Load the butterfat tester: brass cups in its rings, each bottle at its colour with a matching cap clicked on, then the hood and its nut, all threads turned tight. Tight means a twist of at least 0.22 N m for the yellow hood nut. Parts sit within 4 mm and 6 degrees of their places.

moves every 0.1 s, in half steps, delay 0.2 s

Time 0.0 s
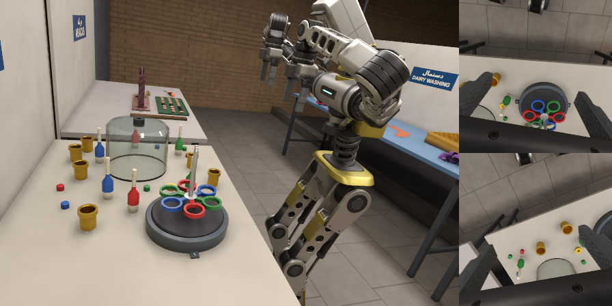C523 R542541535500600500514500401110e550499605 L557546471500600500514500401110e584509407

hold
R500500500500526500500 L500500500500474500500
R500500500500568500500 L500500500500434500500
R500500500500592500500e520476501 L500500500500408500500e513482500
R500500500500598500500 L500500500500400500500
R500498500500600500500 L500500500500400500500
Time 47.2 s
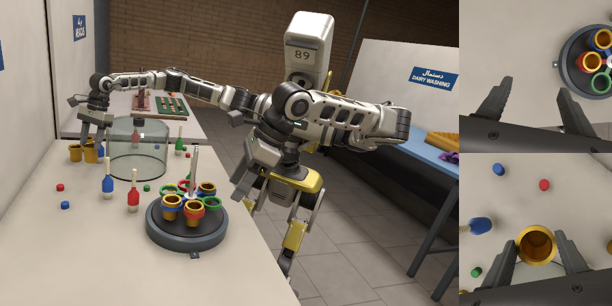C523 R401606474489597477409499541051e450555545 L515577382466594499497500600060e600536410

R604466471501508498500
R605470472501506498500
R605476472501506498500e502488501
R607478473501506498500e500484496
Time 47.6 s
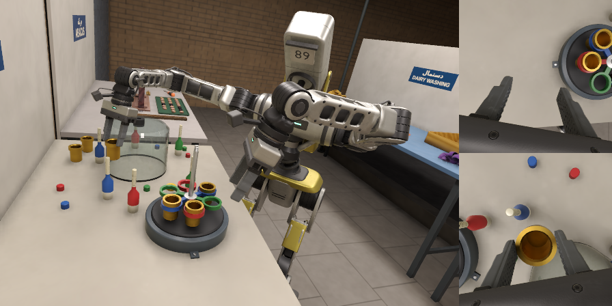C523 R424598467487597477411499546051e451555549 L515577382466594499497500600060e600536410

R607478473499506497500e499478484
R606482474501506498500
R608484475500506500500
R609486474
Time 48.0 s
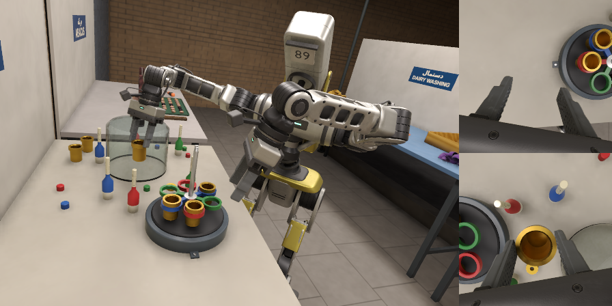C523 R447594462486597478414499551051e451550545 L515577382466594499497500600060e600536410

R609486474499504497500
R608488471e505452440
R607492468501502498500e510446429
R606496465500504500500e517444419
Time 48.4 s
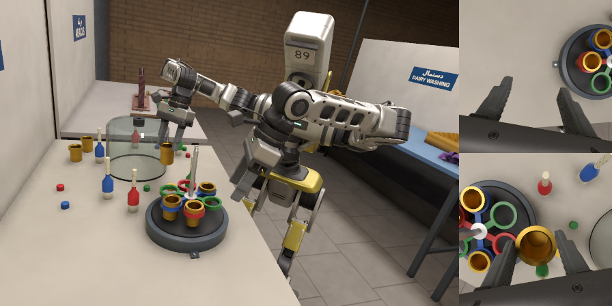C523 R470591456486597478415500553051e451542535 L515577382466594499497500600060e600536410

R603502459e525448410
R596510449501502498500e534452399
R587518441501504498500
R570530430498506499500
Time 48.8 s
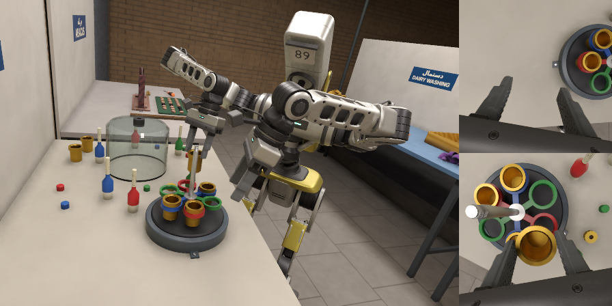C523 R493591447485597479416499555051e456530515 L515577382466594499497500600060e600536410

R551538425498504499500
R528534438498504499500
R511524456498504499500
R503510477
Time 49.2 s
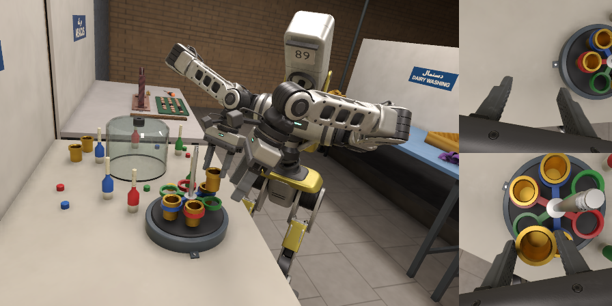C523 R505599433485597480418499558051e465529495 L515577382466594499497500600060e600536410

R499502493
hold
hold
hold
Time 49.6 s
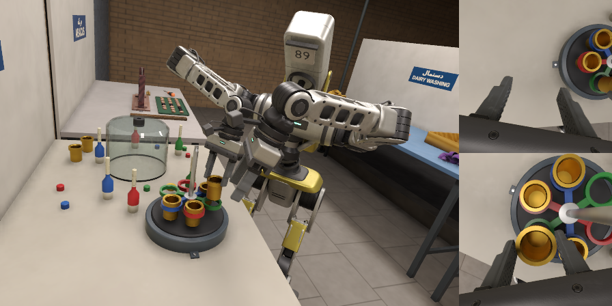C523 R505600430485597479419500559051e465530493 L515577382466594499497500600060e600536410

R498508499
R497514501
R497520501
R500522500
R500526500
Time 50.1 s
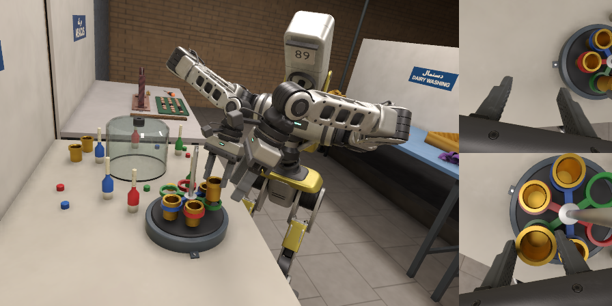C523 R505602430485597479419500559051e465531492 L515577382466594499497500600060e600536410

R500530500
R500536500
R500538500e501510489
R500532500
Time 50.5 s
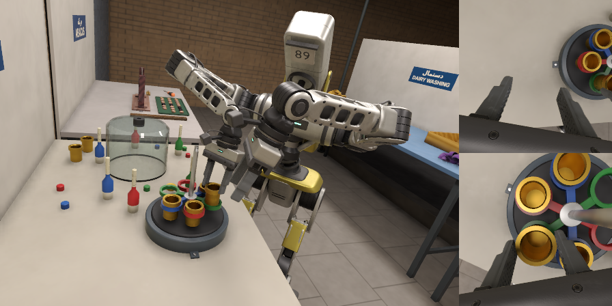C523 R505609430485597479419500559051e465534490 L515577382466594499497500600060e600536410

R500526500
R499518502
R500510500500500500510
R500504500500500500509
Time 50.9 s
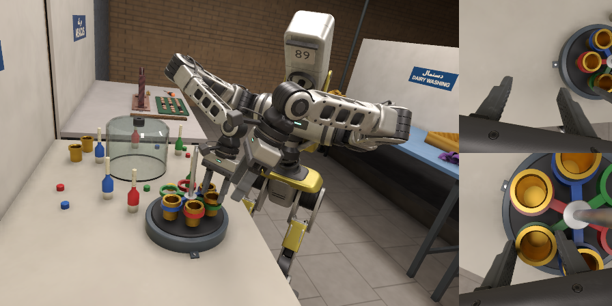C523 R505616430485597479419500559051e465536488 L515577382466594499497500600060e600535410

hold
hold
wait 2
R500482500
R498462504500502500500
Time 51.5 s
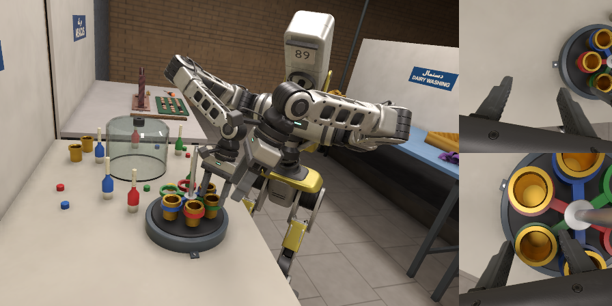C523 R505616430485597479419500558060e465536488 L515577382466594499497500600060e600536410

R487442518500506500500
R471430537500508500500
R453436555503510499500
R438450567504512497500e466490595
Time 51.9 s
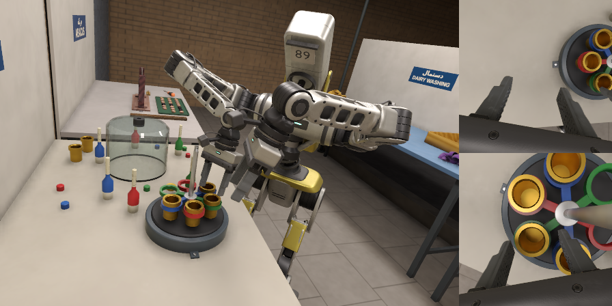C523 R502605434484597479421500561060e462532496 L515577382466594499497500600060e600536410

R427462571504512497500e464502605
R422470573503510499500e467518607
R417476568503510499500e471530604
R414480567504512497508e478542598
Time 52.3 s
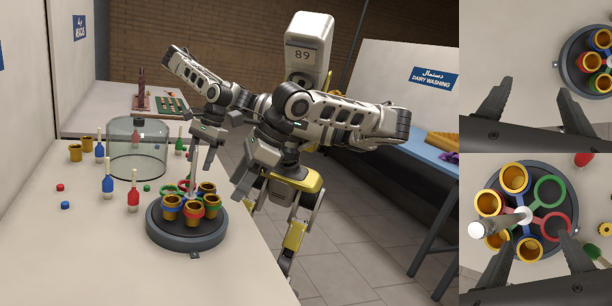C523 R486595449484597482426500568060e455532518 L515577382466594499497500600060e600536410

R413482564504512497500e485546593
R409484562503512499500e493548586
R406488559503512499500
R405490558503514499500
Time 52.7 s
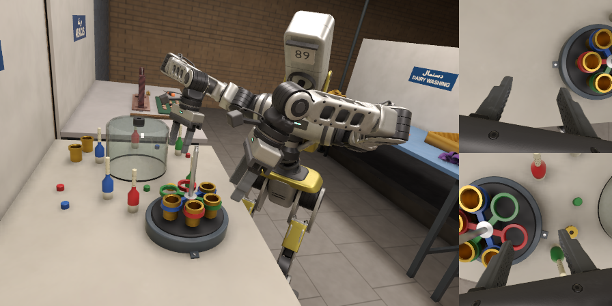C523 R468591463485598485433501574060e451542539 L515577382466594499497500600060e600536410

R402492554504514500500
R401492551503514499500
R399494551502516501500
R399496551502516501500
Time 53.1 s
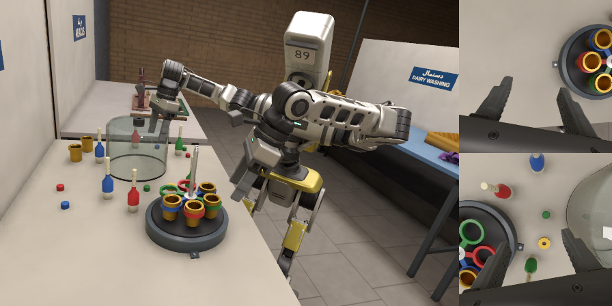C523 R447589475485598488440501580068e452553552 L515577382466594499497500600060e600536410

R397500550502516501500
R398502548502518501500
R398506548502518501500
R398510548501518503500
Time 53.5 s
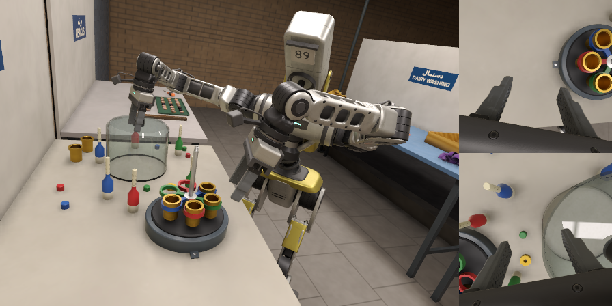C523 R425589486485598490450501587068e453559556 L515577382466594499497500600060e600536410

R398512548500520504500
R400516549500522504500
R402520550500522504500
R405526553500522504500
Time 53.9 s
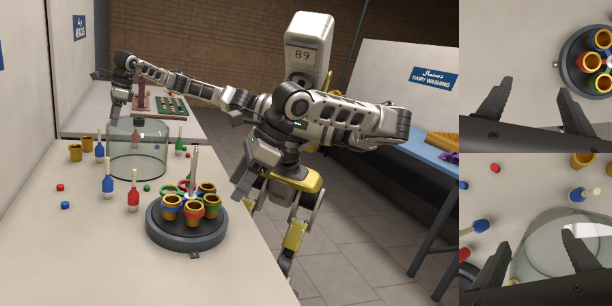C523 R404591496483598493464501593068e453560557 L515577382466594499497500600060e600536410

R409534558499522506500
R413540559500524509500
R418544562500524509500
R425550566499524511500
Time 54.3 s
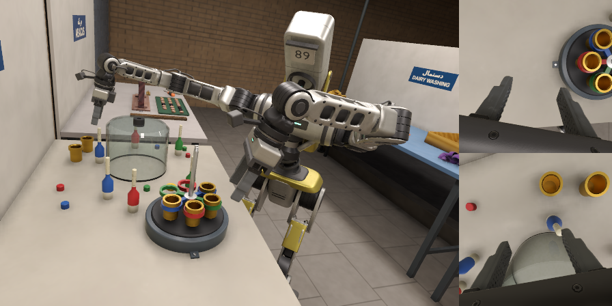C523 R384599509479598495480500598068e452559554 L515577382466594499497500600060e600536410

R433556572501526512500
R443562575501524512500
R453562573501522512500
R461560570501520512500
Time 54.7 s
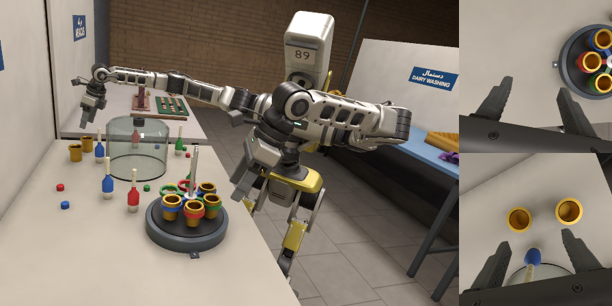C523 R370611524472596499498500600068e452560553 L515577382466594499497500600060e600536410

R473546554500516509500
R485530535500510504500
R494514517501504503500
hold
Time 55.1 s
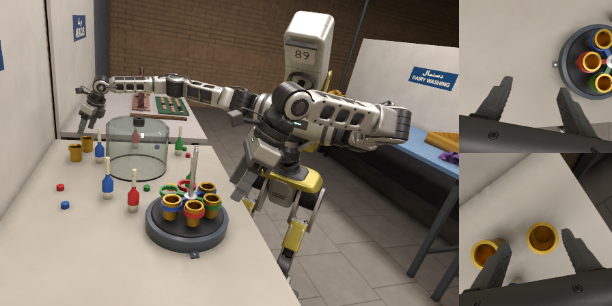C523 R364621536467594503510500600068e452562553 L515577382466594499497500600060e600536410

hold
R500500500
R500502500
R500514500
R501526498
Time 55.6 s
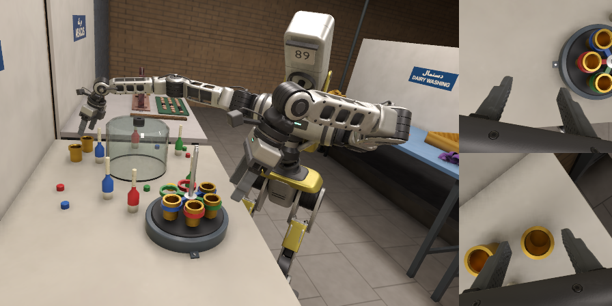C523 R364622537466594504510500599068e452562553 L515577382466594499497500600060e600536410

R501532498
R500532500
R500522500
R500512500500500500460
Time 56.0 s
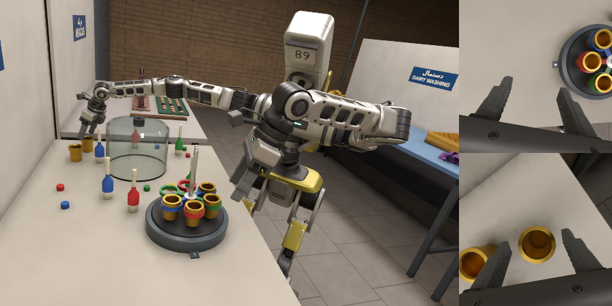C523 R364628537466594504510500599068e451563552 L515577382466594499497500600060e600536410

R501506498500500500460
R500504500500500500460
R500504500500500500490
R500504500500500500490
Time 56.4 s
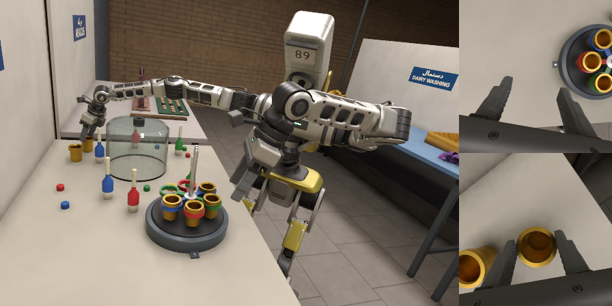C523 R364630537466594504510500599051e451563551 L515577382466594499497500600060e600536410

R500504500500500500490
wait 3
R500486500
R502464496498498499500
R503436484498492499500
R507416468500488500500
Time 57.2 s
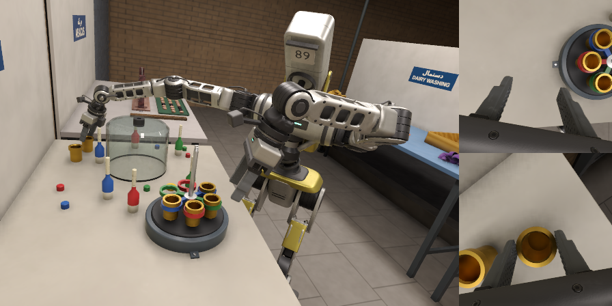C523 R364628537466594504510500600051e452563553 L515577382466594499497500600060e600536410

R514418444500484500500
R522428424500482500500
R531442410500482500500
R538452405500484500500
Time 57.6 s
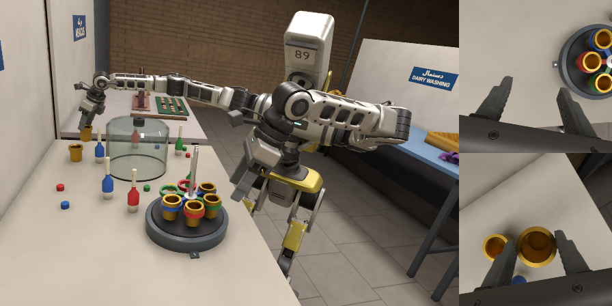C523 R366611527466594500500500600051e452561554 L515577382466594499497500600060e600536410

R544462406500484500500
R551466407500484500500
R556468409500484500500
R563470413498484499500
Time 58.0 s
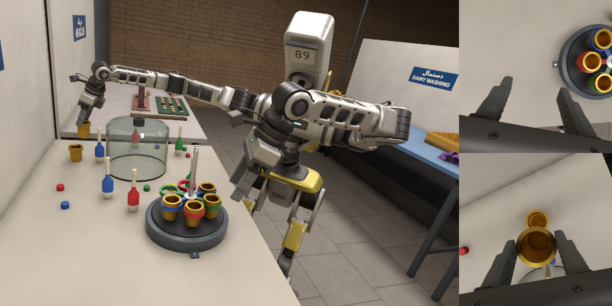C523 R375601507466594496487500599051e451559552 L515577382466594499497500600060e600536410

R570472416498484499500
R575474421500484500500
R579474425501484498500
R583476432501486498500
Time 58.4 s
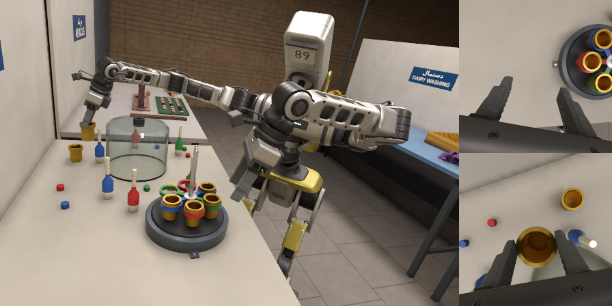C523 R390595488466594491475500597051e451557549 L515577382466594499497500600060e600536410

R589478437500486500500e499484488
R593480443498486499500e499482488
R596480449499486497500
R598484455501488498500
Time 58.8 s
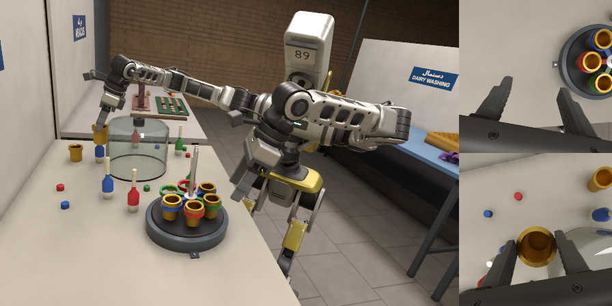C523 R408590474467594488465499594051e450554546 L515577382466594499497500600060e600536410

R603486459500490500500
R605490463500490500500
R605496467501490498500
R606502470501490498500e499478470
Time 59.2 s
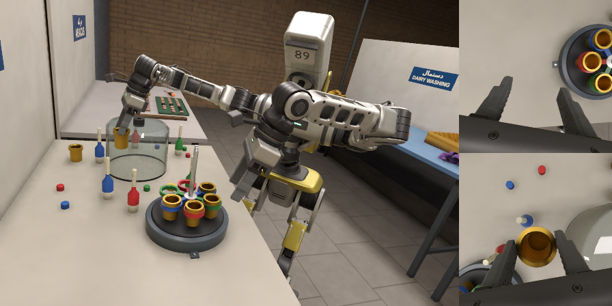C523 R430586464468594485457500590051e450551542 L515577382466594499497500600060e600536410

R607508473498492499500e500476469
R606514474498492499500
R605524474501494498500
R600532474501496498500
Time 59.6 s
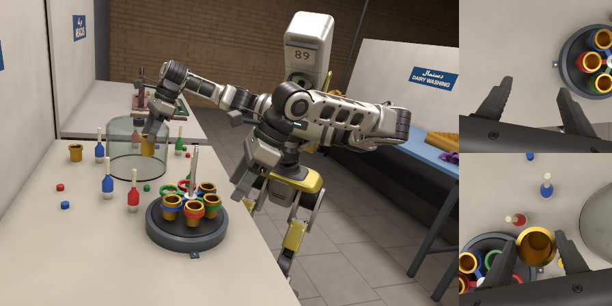C523 R454587458469594483451500587051e449547534 L515577382466594499497500600060e600536410

R595540475500496500500
R585544477e508484435
R563538482
R539526488501498498500
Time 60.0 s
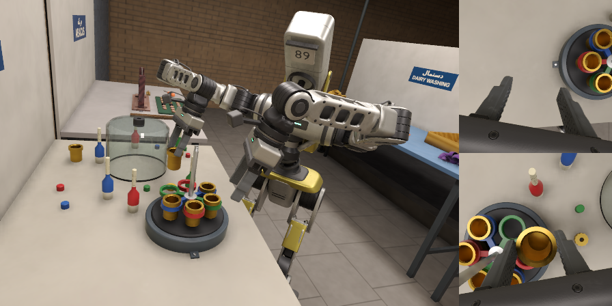C523 R475595452470594482448499585051e451543519 L515577382466594499497500600060e600536410

R519514494
hold
hold
hold
